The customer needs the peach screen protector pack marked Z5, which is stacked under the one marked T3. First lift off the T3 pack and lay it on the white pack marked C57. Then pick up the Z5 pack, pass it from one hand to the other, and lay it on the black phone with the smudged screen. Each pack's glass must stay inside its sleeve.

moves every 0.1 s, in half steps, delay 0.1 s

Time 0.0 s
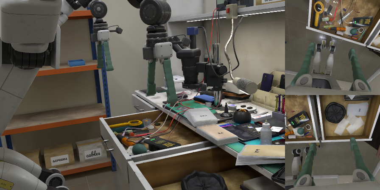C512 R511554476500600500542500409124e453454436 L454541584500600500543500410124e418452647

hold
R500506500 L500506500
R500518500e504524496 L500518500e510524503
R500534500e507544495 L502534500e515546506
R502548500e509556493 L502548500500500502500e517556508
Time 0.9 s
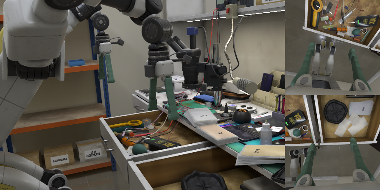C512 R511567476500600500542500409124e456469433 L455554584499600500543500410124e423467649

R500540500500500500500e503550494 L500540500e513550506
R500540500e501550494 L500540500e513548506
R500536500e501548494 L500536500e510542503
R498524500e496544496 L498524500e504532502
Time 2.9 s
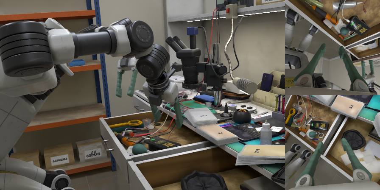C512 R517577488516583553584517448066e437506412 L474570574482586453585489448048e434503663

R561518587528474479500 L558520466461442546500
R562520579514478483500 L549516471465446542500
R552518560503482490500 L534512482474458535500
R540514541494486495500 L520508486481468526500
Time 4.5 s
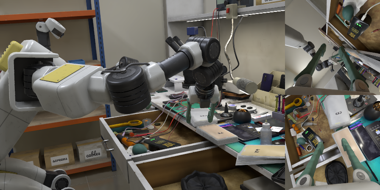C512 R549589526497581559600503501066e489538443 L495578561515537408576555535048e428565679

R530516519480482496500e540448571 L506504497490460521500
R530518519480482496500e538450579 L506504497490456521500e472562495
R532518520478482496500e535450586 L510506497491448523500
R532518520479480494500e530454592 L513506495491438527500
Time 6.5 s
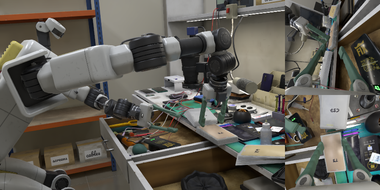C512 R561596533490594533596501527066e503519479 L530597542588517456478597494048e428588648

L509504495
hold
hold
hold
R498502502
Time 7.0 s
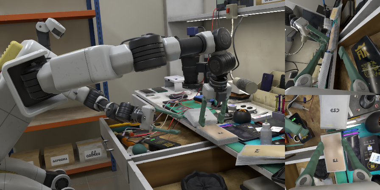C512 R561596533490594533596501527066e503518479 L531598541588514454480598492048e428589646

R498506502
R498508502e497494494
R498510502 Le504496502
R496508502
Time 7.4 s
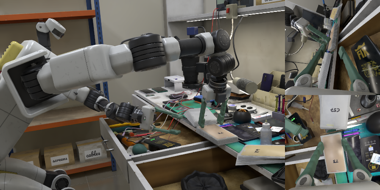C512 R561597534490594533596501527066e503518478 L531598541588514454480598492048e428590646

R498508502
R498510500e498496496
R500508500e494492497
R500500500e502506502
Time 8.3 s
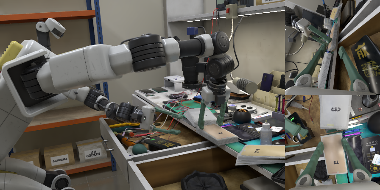C512 R560598534490594533596501527066e503518477 L531598541588514454480598492048e428589647

R500498500500500500528
R500496498500500498500
hold
hold
hold
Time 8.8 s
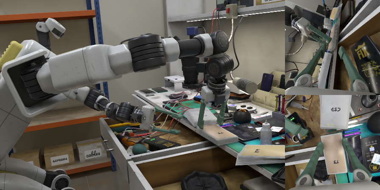C512 R560598534491594533596500527069e502518476 L531598541588514454480598492048e428589647

hold
hold
hold
R500504500e496492500
R500508500e498492498
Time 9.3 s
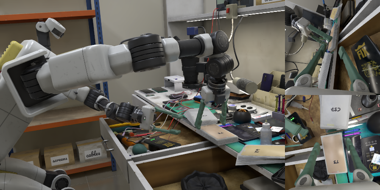C512 R560598533491594533596500527094e502518476 L531598541588514454480598492048e428589647

R500508502e498494498
R500510500e498498498
hold
hold
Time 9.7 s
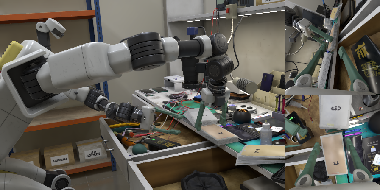C512 R560600534491594533596500527094e502517476 L532598541588514454480598492048e428589647

hold
hold
R500500500500500500487
hold
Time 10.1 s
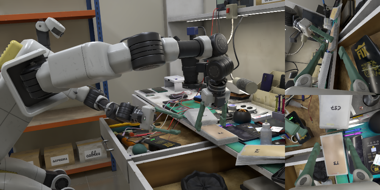C512 R560600534491594533596500527094e502517476 L531598541588514454480598492048e428588646

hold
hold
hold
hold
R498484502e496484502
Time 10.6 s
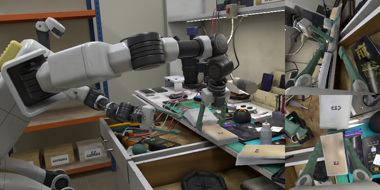C512 R560600534491594533596500527083e502517476 L531598541588514454480598492048e428588646

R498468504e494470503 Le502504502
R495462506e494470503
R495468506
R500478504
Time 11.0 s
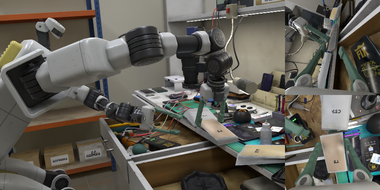C512 R559595534491594533596500527084e501512476 L531598541588514454480598492048e428589646

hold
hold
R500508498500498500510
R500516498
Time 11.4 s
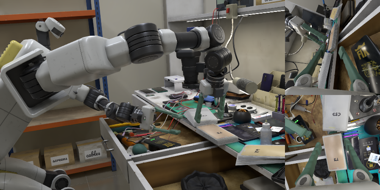C512 R559592535491594533596500527084e501511476 L531598541588514454480598492048e428588646

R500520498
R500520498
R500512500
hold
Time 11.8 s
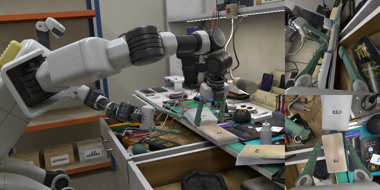C512 R559596534491594533596500528093e501513476 L531598541588514454480598492048e428588646

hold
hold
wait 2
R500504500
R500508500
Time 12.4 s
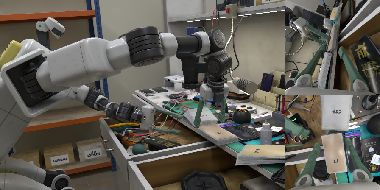C512 R559596534491594533596500528094e501513476 L531598541588514454480598492048e428588646

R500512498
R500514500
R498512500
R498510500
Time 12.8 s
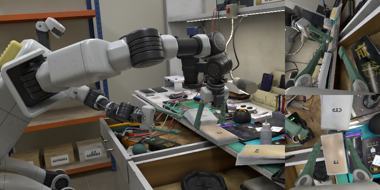C512 R559599534491594533596500528094e501514476 L531598541588514454480598492048e428588646

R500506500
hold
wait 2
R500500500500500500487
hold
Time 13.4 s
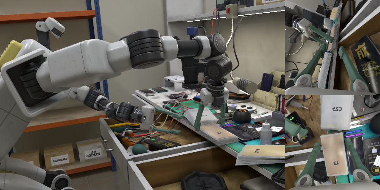C512 R559600534491594533596500528094e502515475 L531598541588514454480598492048e428588646

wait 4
R500500500500500500497
hold
hold
R498484502
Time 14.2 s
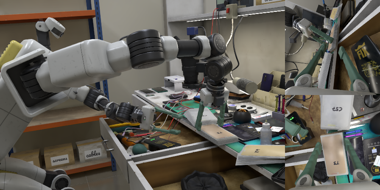C512 R559600534491594533596500528083e502515475 L531598541588514454480598492048e428588646

R496468504
R495462506
R495466506
R498480502
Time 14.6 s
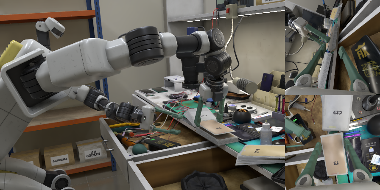C512 R559595535491594533596499528083e501513475 L531598541588514454480598492048e428588646

hold
hold
hold
R501500526500502500500
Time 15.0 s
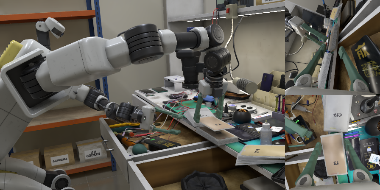C512 R558592535491594533596500528083e501511476 L531598541588514454480598492048e428588646

R500498554502506500500
R499498578502510500500
R502498593502512500500
R503496603502514500500
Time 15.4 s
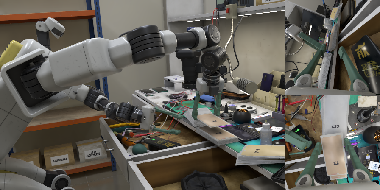C512 R558592546492594534597500524083e502512481 L531598541588514454480598492048e428588646

R500496609504514500500e508500559
R501496603504512500500
R500498591504512500500
R500498568504510498500
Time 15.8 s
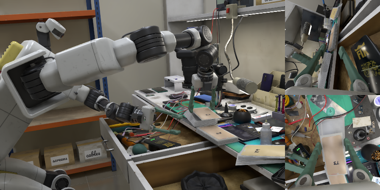C512 R559591571495593537599500513083e504513495 L531598541588514454480598492048e428589647

R497502544
R497506528502502500500
R498514520
R499516512
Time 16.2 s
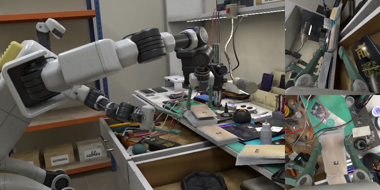C512 R558592581496592538600500509083e505514503 L531598541588514454480598492048e428589647

R499514506
R500508504
hold
hold
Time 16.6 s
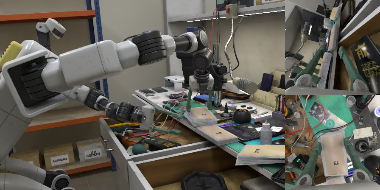C512 R558594582496592538600500509083e505516504 L531598541588514454480598492048e428589647

hold
R500498500500500500510
hold
R500500500
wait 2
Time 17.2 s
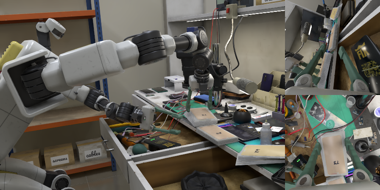C512 R558594582497592538600500509087e505516504 L531598541588514454480598492048e428589647

hold
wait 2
R500490498
R500482498
R500478496
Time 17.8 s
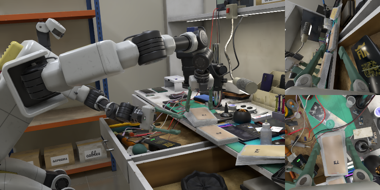C512 R558594582496592538600500509093e505516504 L531598541588514454480598492048e428589647

R501482492
R502490478498498500500
R502498462498496500500
R501500440498492500500
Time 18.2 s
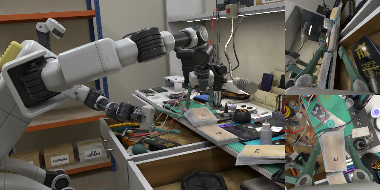C512 R558590580496593538600500510093e504513503 L531598541588514454480598492048e428589647

R499500417498490500500
R499502401498488500500
R497502395496486500500e489486436
R499502397496486500500e488484442
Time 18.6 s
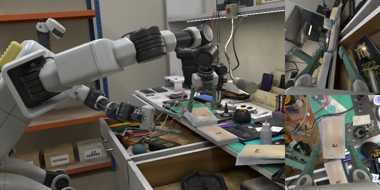C512 R558590563494593536599499517093e504513490 L531598541588514454480598492048e428589647

R501502403496488502500
R503502420496492502500
R507502440498494500500
R507512456498496500500
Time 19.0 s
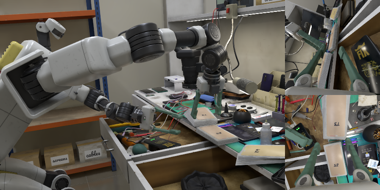C512 R558590542491594534597500525093e501511479 L531598541588514454480598492048e428589647

R507522473
R506526481
R506524487
R503514492
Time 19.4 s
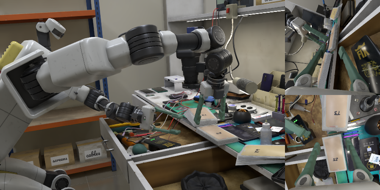C512 R560594534491594533596500527093e501512477 L531598541588514454480598492048e428589647

hold
hold
hold
R498508500500498500500
R498514500500496500500
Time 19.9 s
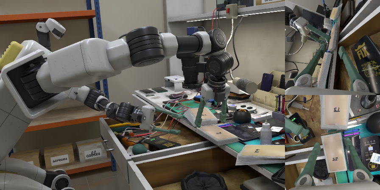C512 R560596533491594533596500527093e501513476 L531598541588514454480598492048e428589647

R498516500500496500500
R500514500
R500512500
R500510500
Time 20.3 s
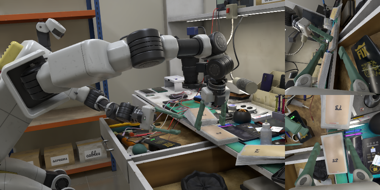C512 R560599533490594532596500530093e502515476 L531598541588514454480598492048e428589647

R500506500
hold
hold
R500500500500500500488
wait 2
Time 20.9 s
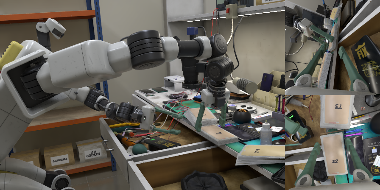C512 R560601533490594532596500530093e502516476 L531598541588514454480598492048e428589647

hold
hold
hold
hold
R500500500500500500497
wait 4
R500496500504500500500
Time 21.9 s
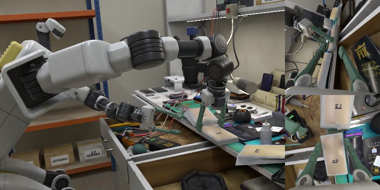C512 R560601533490594532596500530083e502516476 L531598541588514454480598492048e428589647

R500492500508500503500
R492492497506496503500
R484496496502494500500
R479500494500492500500
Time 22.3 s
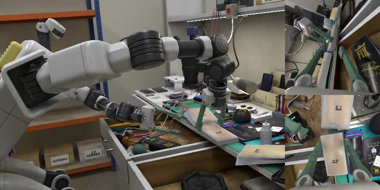C512 R559599533489593536595500531083e502516475 L531598541588514454480598492048e428589647

R477502491500490500500
R477500493500490500500
R479500494500490500500
R488500497
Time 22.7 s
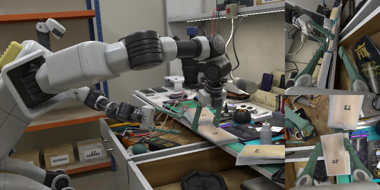C512 R554599532487593535593500537083e500516471 L531598541588514454480598492048e428589647

hold
hold
R500500500500500500513
hold
hold
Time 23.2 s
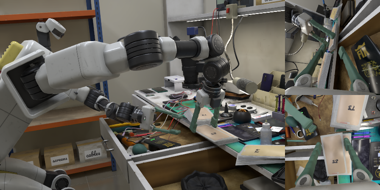C512 R553600531486593534592500539083e500516470 L531598541588514454480598492048e428589647

hold
hold
hold
R500480500500500500505e496482504
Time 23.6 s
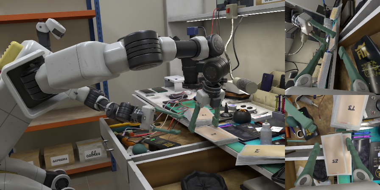C512 R553599531486593534592499539096e500516470 L531598541588514454480598492048e428589647

R498460496
R487450474501498494500
R475452451502496486500
R472458441506498479500e442492385
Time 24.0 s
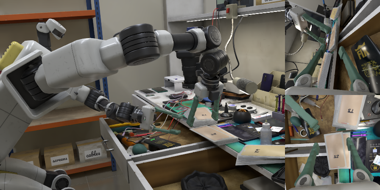C512 R551591527489593535591496540101e497511466 L531598541588514454480598492048e428589647

R474468445513500473500
R475476449515502470500
R482486460516504464500 L502502498
R491492471519504458500 L506500497
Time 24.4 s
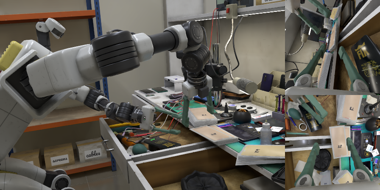C512 R546584516510590543588472538101e483514440 L531598541588514454480598492048e428589647

R493496475519506456500 L507500495
R493492473515508451500 L511500495
R495486471514510445500 L515498492
R497482470514512443500e382568437 L519498490e501496490
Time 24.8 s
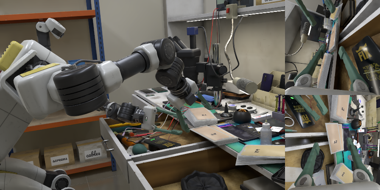C512 R544583510539577551576442530101e463531419 L533598540588514454480598492048e429588645

R499484474512514447500 L521500488e508492479
R502488478510518447500 L523502491
R502488484509518455500 L520498486
R505496492508516463500 L521500488
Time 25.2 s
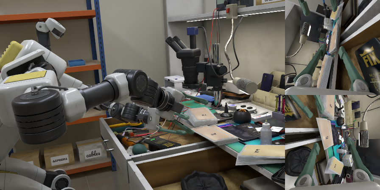C512 R544580505573547550546413516101e441543409 L538598537588514454481598492048e430587641

R506502497507514469500 L521500490
R504502498505512474500 L519500490
R502500498504508480500 L517500492500498500500
R502500498504506486500 L511500493
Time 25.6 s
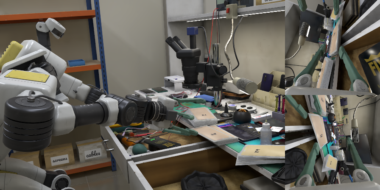C512 R545580504585530544529405509101e434546407 L542598535588514454480598492048e432585636

R502500498 L504500496
hold
hold
L500498498500500500460
L500496498500500500460
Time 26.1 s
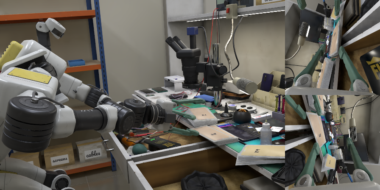C512 R545580503588524542523403507101e435546407 L544598534588514454480598492048e432585634

L500496500500500500460
L500498500500500500460
hold
hold
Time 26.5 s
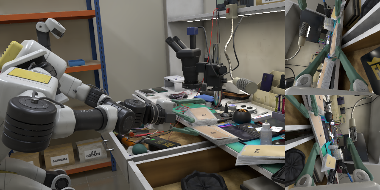C512 R545580503588524542523403507101e435546407 L544597534588514454480598492013e432585634

hold
hold
L498480502
L500460504
